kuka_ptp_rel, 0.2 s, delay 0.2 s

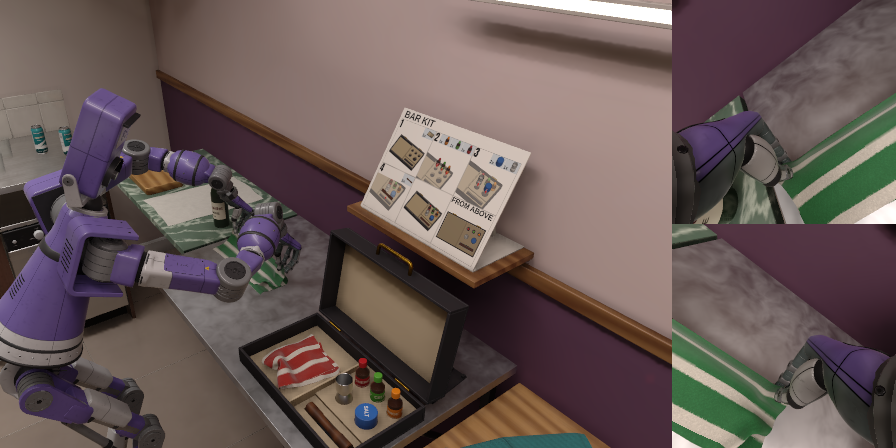R joints 94 28 -59 80 51 -88 42, 607 -122 57, -28 0 -96, 96 0 -28, 0, tips 14 37 125, 20 50 126, 4 50 125, -13 47 122. L joints 126 37 -112 81 83 -59 49, 605 178 56, -29 0 -96, -96 0 29, 0, tips 13 -37 125, 17 -51 125, 4 -50 125, -12 -47 122. Torso joints 411. Base. Camera -170 -1491 1077, 51 71 -48, 81 -59 0

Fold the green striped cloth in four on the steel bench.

R: PTP_REL {A1 1.70, A2 -4.05, A3 -0.04, A4 -9.83, A5 0.69, A6 1.83, A7 -4.55}
L: PTP_REL {A1 -2.68, A2 -4.12, A3 1.72, A4 -9.67, A5 3.18, A6 -1.34, A7 -6.39}
